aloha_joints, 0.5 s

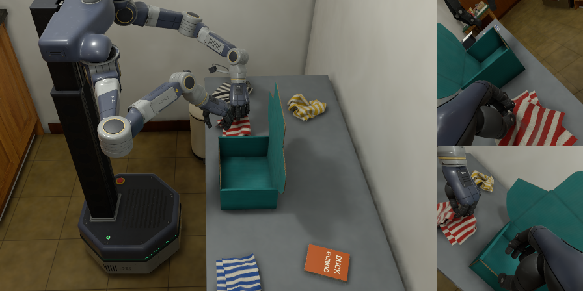R joints 69 84 -91 120 59 -64 45, 453 -216 1002, 0 0 -100, 98 20 0, 35, tips 15 22 124, 21 71 125, 4 71 125, -13 72 122, -27 74 110. L joints 18 66 -84 63 95 -59 -53, 523 -23 879, 0 0 -100, -3 100 0, 0, tips 13 -47 121, 23 -57 126, 3 -57 126, -13 -50 122, -28 -52 109. Torso joints 611. Base. Camera 464 -1420 2044, 0 72 -69, 100 0 0
[0.322, 1.156, -1.468, 1.107, 1.653, -1.035, -0.917, 0.00, 0.013, -0.047, 0.121, 0.023, -0.057, 0.126, 0.003, -0.057, 0.126, -0.013, -0.050, 0.122, -0.028, -0.052, 0.109, 1.211, 1.462, -1.597, 2.092, 1.027, -1.112, 0.781, 0.36, 0.015, 0.022, 0.124, 0.021, 0.071, 0.125, 0.004, 0.071, 0.125, -0.013, 0.072, 0.122, -0.027, 0.074, 0.110, 0.611, 0.000, 0.000, 0.000]

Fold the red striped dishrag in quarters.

[0.318, 1.163, -1.462, 1.112, 1.652, -1.040, -0.905, 0.00, 0.020, -0.076, 0.104, 0.019, -0.034, 0.115, 0.004, -0.044, 0.120, -0.013, -0.049, 0.122, -0.028, -0.052, 0.109, 1.211, 1.462, -1.597, 2.092, 1.027, -1.112, 0.781, 0.36, 0.015, 0.022, 0.124, 0.021, 0.071, 0.125, 0.004, 0.072, 0.125, -0.013, 0.072, 0.122, -0.027, 0.074, 0.110, 0.611, 0.000, 0.000, 0.000]
